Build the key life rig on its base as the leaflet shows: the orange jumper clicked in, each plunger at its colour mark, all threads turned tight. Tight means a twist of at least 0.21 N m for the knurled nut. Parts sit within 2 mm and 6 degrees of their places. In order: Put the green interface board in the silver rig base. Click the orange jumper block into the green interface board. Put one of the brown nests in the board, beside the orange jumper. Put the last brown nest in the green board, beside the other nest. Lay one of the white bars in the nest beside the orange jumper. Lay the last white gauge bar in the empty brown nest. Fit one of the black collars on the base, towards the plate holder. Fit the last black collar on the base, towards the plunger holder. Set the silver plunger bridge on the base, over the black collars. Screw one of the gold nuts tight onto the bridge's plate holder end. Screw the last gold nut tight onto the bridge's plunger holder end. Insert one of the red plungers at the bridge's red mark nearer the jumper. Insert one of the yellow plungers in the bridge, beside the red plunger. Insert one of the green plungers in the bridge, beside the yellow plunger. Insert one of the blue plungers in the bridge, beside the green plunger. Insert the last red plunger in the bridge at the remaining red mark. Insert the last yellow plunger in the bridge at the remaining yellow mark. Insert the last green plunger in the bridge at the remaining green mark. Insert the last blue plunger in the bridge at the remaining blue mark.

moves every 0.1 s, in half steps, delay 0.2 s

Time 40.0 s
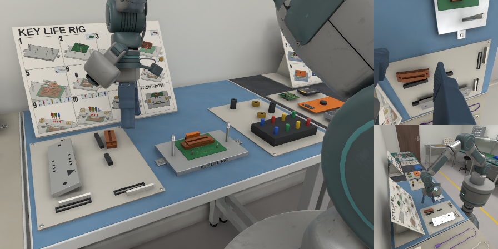C527 R462586412502597476507476403082e500468361

R490514500500486503500
hold
hold
R501498498
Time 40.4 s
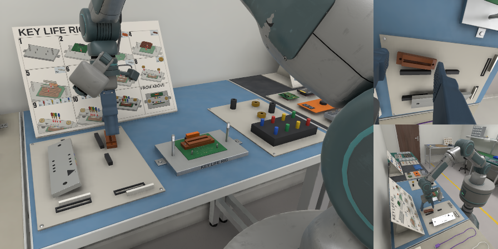C527 R454591413507597477531476408082e493475362

R501500498
R503510500
R504520498
R504524498
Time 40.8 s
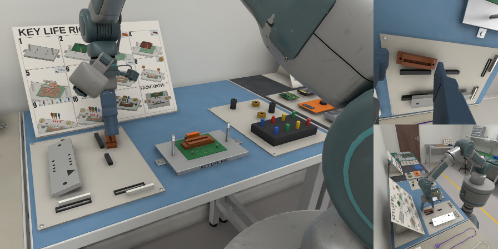C527 R454591412507597477531476408082e493475362

R503522500
R502514501
hold
hold
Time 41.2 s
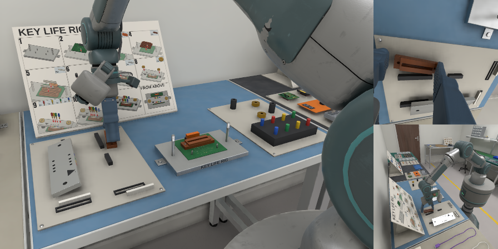C527 R454596413507597477531476408082e492478363

R501496498500500500486
hold
hold
hold
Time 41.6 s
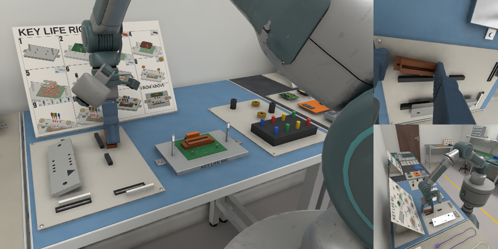C527 R454597413507597477531476408081e492478364

hold
R501498498500500500494
hold
hold
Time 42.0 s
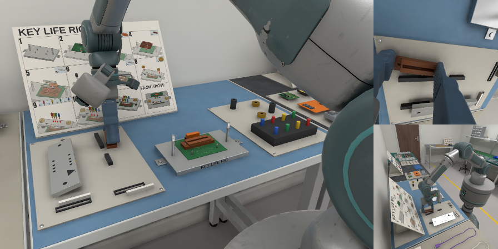C527 R454597413507597477531476408073e492478364

R507480498500502500500
R514462496500508500500
R537448489500524500500
R561444482500538500500
R576444479500552500500
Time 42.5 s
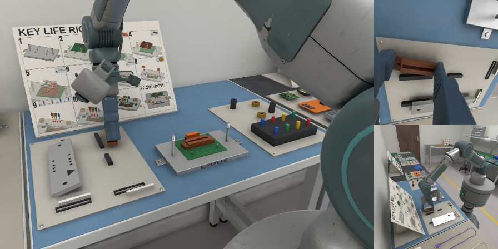C527 R455593413507597477528476407073e494476363

R583448477500560500500
R587456475500566500500
R590460475500570500500
R593468475498572499500
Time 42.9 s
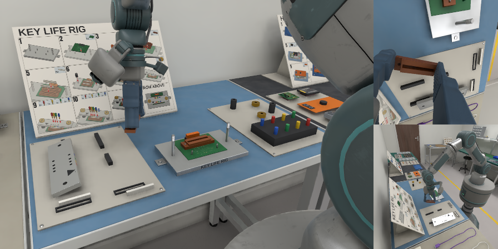C527 R469583409498597477493477403073e506461358

R594478476498570499500
R594496476500568500500
R590516478500564500500
R571544483500556500500
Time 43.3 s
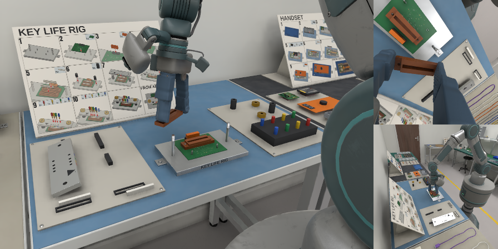C527 R486577404487597480450476417073e521449351

R547562489500546500500
R523560493500528497500
R508542496501514498500
R500520497
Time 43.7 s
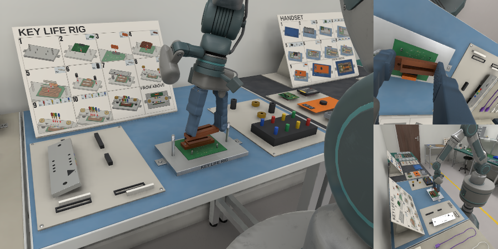C527 R503583400478597487419475447073e530447352

hold
hold
hold
R500500500
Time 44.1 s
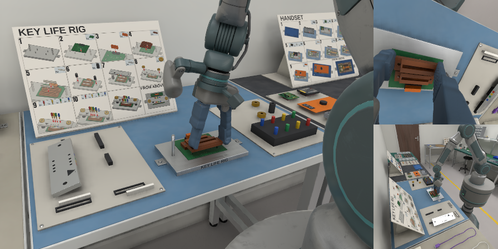C527 R505591400478597490414475455073e530450355

R500504500
R501512498
R501516498503502500500
hold
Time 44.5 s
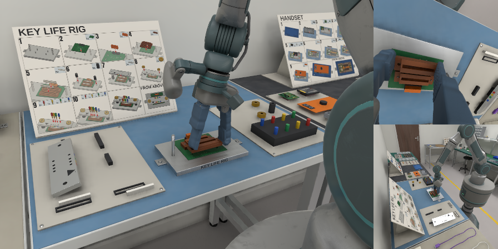C527 R505592400478597489414475455073e529450355

hold
hold
R501498498500500500510
R501498498500500500506
hold
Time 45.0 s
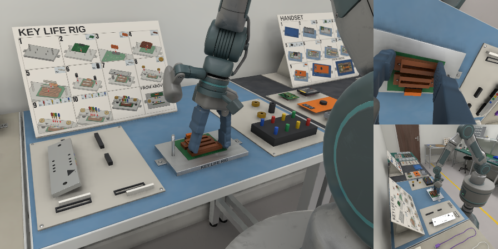C527 R505594400478597491414476456073e529451356

hold
hold
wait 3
R495482493
R484466485500500500485
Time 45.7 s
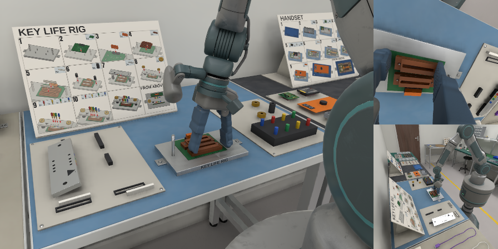C527 R505594400478597491414476456079e529451356

R462462461500500497500
R441470439501500496500
R427480425502500494500
R424488423503500493500
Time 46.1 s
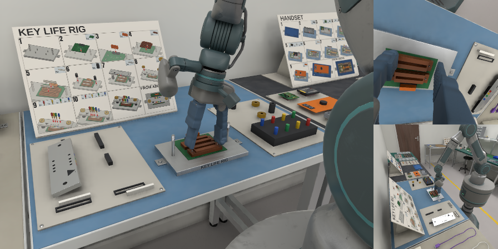C527 R501589397479597490413477456064e527447351

R424494423503500493500
R424498423502500494500
R427508425503500497500
R434516432503500497500
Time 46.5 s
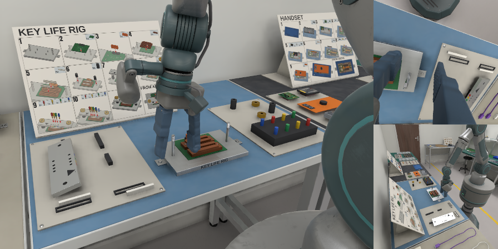C527 R485587381484599493412483455064e517442340

R455524451
R474526471500500500500
R492516488
R498504496
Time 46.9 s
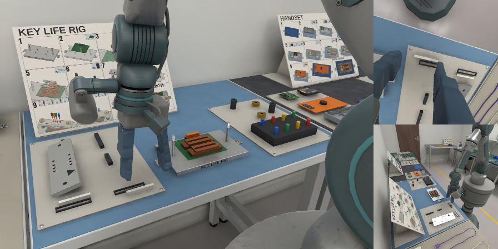C527 R471590367488599495412487455064e507443335

hold
hold
R501510498
R501522498
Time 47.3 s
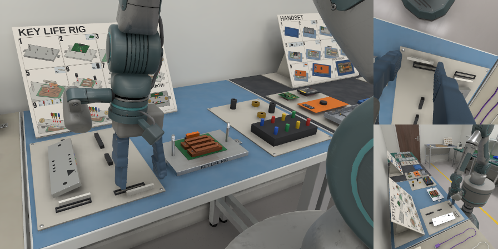C527 R469593366488599495412487455064e504444335

R503526500
R503522500
R504512498
R506504499500500500500
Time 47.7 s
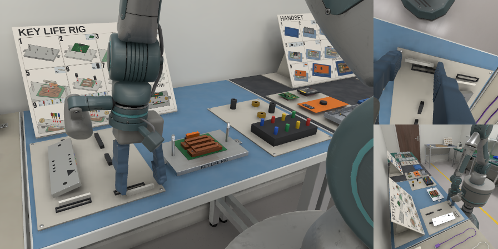C527 R469596366488599495412487455064e502447338

hold
hold
R501496498500500500489
hold
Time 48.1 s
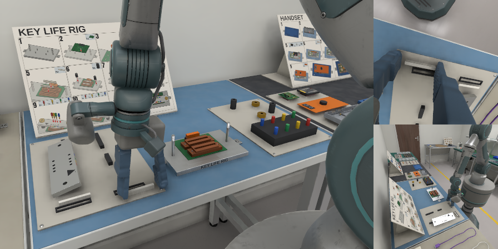C527 R470599366488599494412487455064e502448340

R501498498
hold
hold
hold
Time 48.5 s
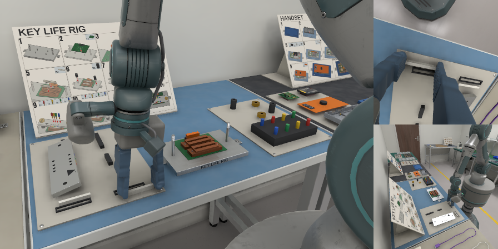C527 R469599366488599494412487455057e502448339

R503480500
R505462504
R519448521
R533444542
R545446559
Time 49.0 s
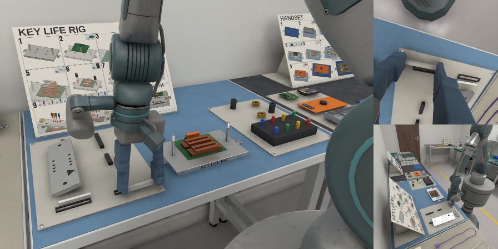C527 R470595366488599494412487455057e504446337

R550454569
R553462574
R555468575
R556474577
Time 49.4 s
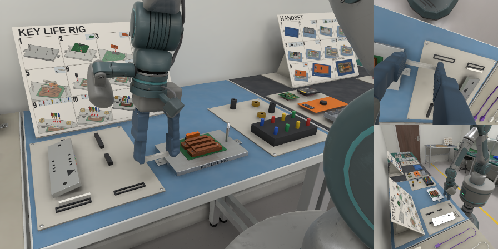C527 R477585376487599494412486455057e514441337

R558484578
R558498578
R556512577
R547532563
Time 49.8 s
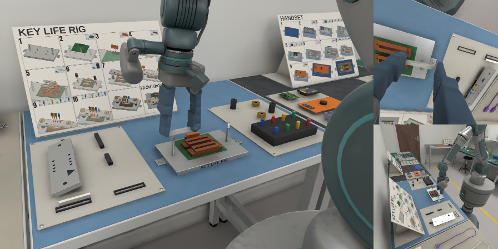C527 R490579395487599494412486455057e521442342

R535550546
R517552524
R507540508
R501518498
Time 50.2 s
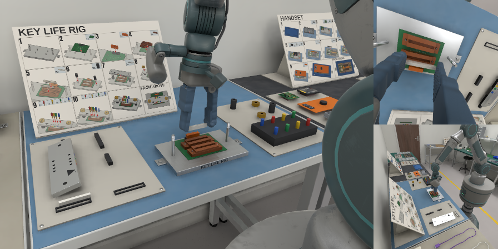C527 R500586409488599494412486455057e525449353

R500504497
hold
hold
R501502498
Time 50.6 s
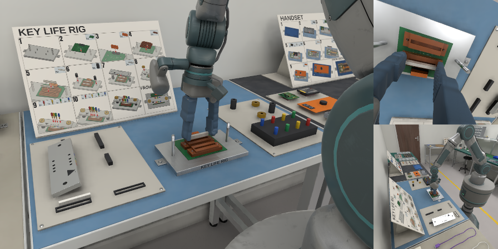C527 R501591410488599495412487455057e524453357

R501504496498500499500
R500506497
R500506497
R501504498
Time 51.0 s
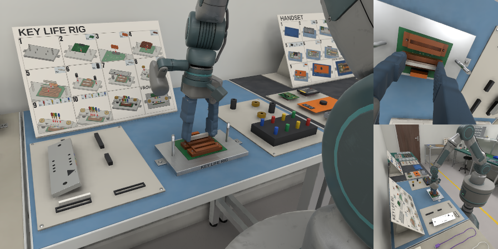C527 R501592410488599494412487455057e524453357

hold
hold
hold
R501498498499500502510
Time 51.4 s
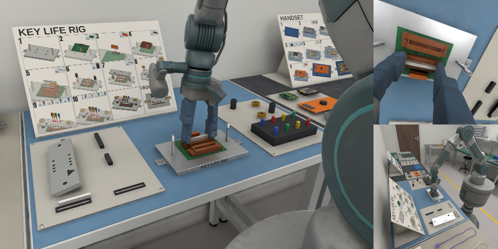C527 R501593410489599494412487455057e524454358

R501498498499500502506
R501498498500500500500
hold
hold
hold
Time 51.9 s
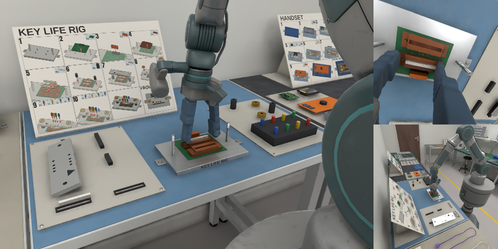C527 R501593410488599493412486455064e524454358

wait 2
R500480497
R497460495
R487440484
R473430473
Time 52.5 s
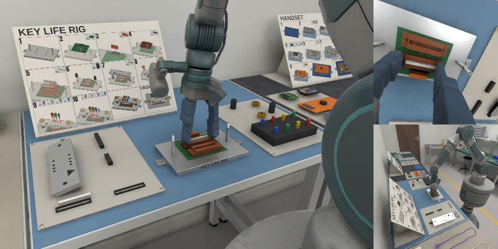C527 R501592410488599493412487455063e524453357

R451438458
R434456444
R426478435
R425490434
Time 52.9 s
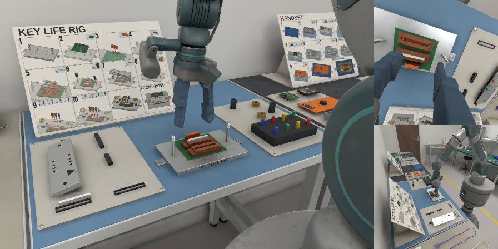C527 R495579405488599494411487455063e523445347

R426500432
R424506431500500503500
R423512433
R425516434
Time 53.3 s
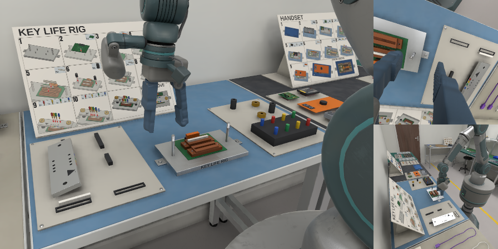C527 R480577393489599494411487455063e516442339

R426520435
R428524434
R428526434
R428528437
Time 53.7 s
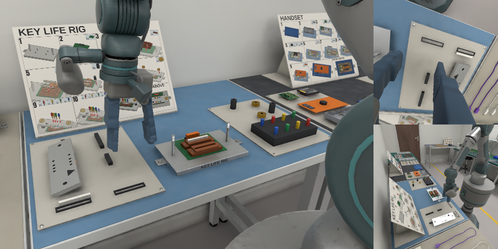C527 R464580379488599494411487455063e506443334

R433532440
R439532445500500503500
R456528459
R473522473
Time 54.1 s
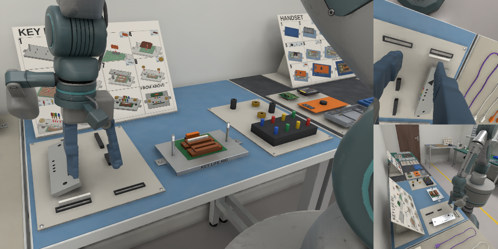C527 R446587363488599494412487455063e495446330

R489512488
hold
R501498498
hold
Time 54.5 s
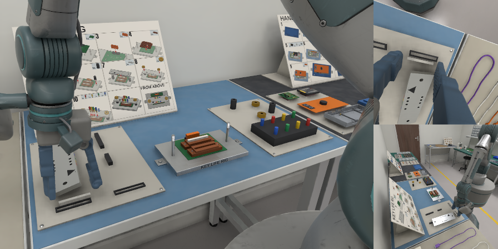C527 R439592357488599494412487455063e489450329

R501500498
R503510500
R503522500
R502526501
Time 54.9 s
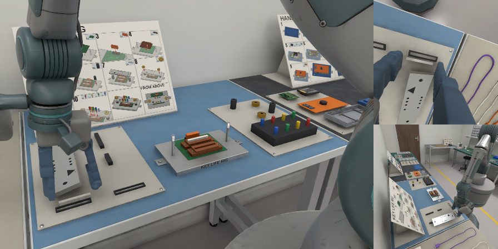C527 R439593357487599494412486455063e489450329

R503522500
R506512499
hold
hold
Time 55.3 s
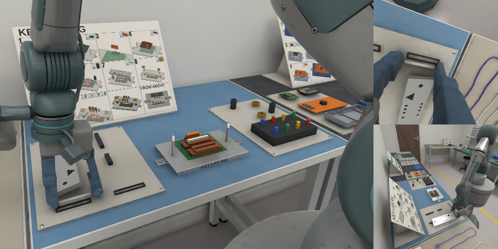C527 R439598358487599494412486455063e486453332

hold
R503498500501500498490
hold
hold
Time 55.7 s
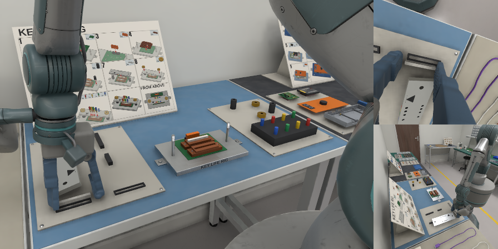C527 R439599358487599494412486455063e486453332

hold
hold
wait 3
R504476501
R512456504
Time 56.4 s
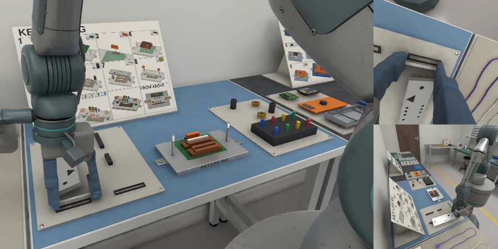C527 R439599358488599494412487455057e486453332

R538446520
R564448539
R580452554
R587460558
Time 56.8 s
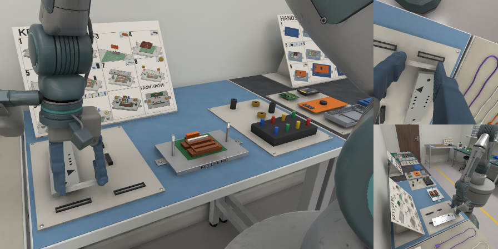C527 R444590361488599495412487455057e491449330

R590468557
R592472559
R593476560
R595480561
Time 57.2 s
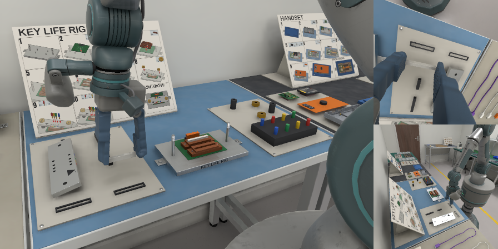C527 R460583372487599494412486455057e505443333

R596486562
R595490564501502498500
R593500563
R593512560
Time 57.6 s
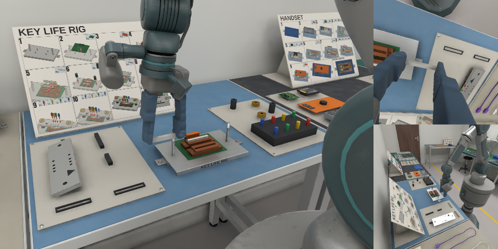C527 R483579387487599494412486455057e516441337

R584532555
R570548547
R543552527
R517544511
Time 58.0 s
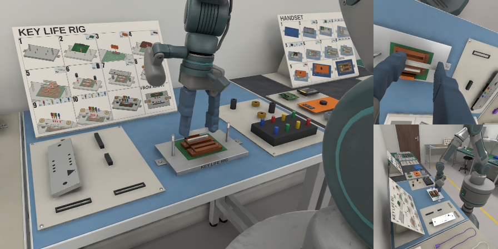C527 R501584399487599494411486456057e525444346

R503526500
hold
hold
hold
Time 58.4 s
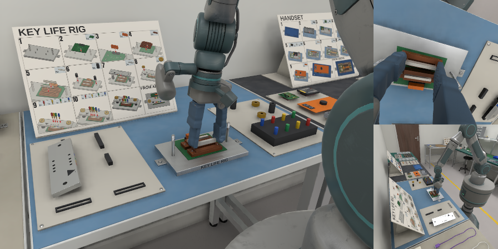C527 R505592402488599495411487456057e526449353

R501502498498500499500
R501506498
R500508497497500500500
R500506497
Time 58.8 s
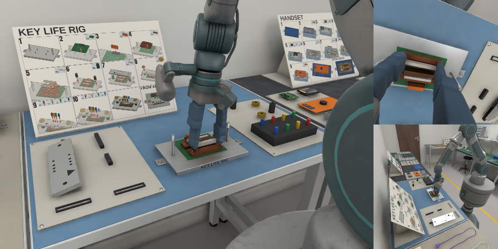C527 R505592402488599494411487456057e526449353

R501502498500500500500
hold
hold
R501500498500500500510
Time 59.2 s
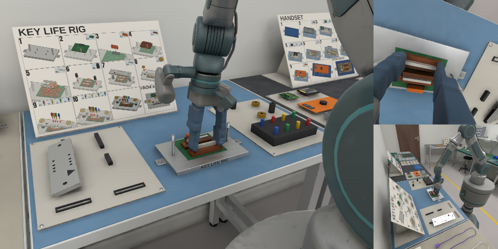C527 R505593402489599494411487456057e526450355

R501500498500500500506
hold
hold
hold
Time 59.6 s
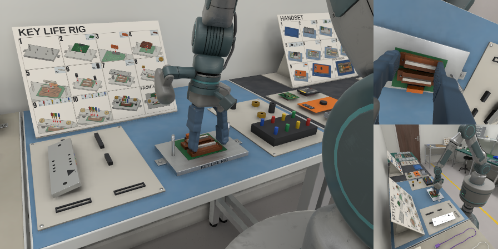C527 R505594402489599494411488456064e525450355

hold
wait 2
R498478499
R500458503500500500465
R511440524
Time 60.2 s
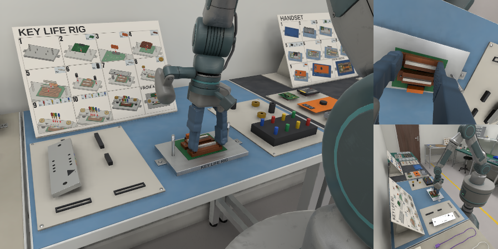C527 R505593402489599493411487456063e525451355

R524438550501500498500
R535450575503500497500
R541468590503500497500
R544484598502498494500
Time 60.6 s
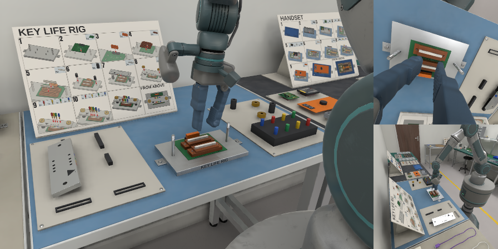C527 R507583407489599494411488456028e528447351

R546492599502498494500
R544498598504500495500
R544504598507500495500
R543508599505500494500
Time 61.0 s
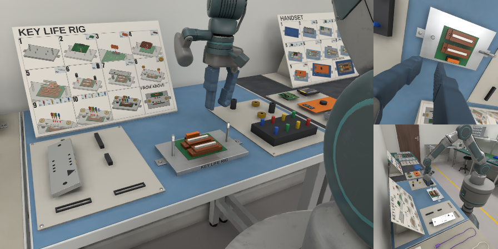C527 R518578430493600495411492455028e532453359

R543512599505500494500
R544516598
R543518596505498497500
R541520592505498497500
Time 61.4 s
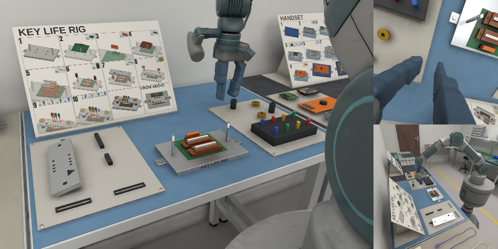C527 R527581452497600498411496455028e535465370

R537524584504500495500
R528524564504500495500
R516522541
R506510518
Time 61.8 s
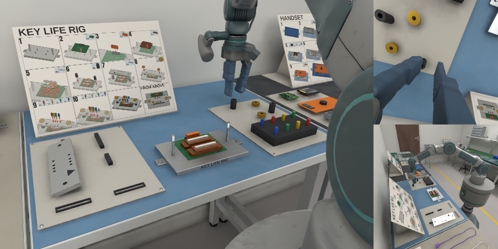C527 R536586471499600499411499455028e539484382

hold
hold
hold
hold
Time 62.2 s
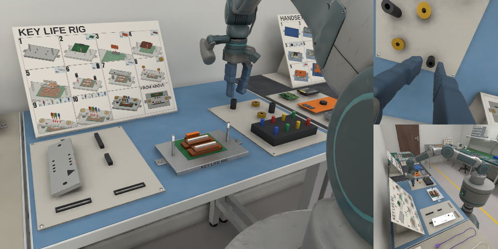C527 R538588475500600500411500454028e540492385

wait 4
R500508497
R500520497
R500530497
R501530498
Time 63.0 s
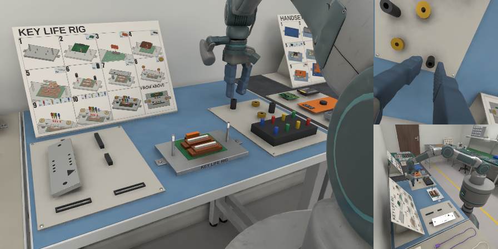C527 R538589475500600500411500454028e540492385

R500526497
R500522497
R501510498
R503502500
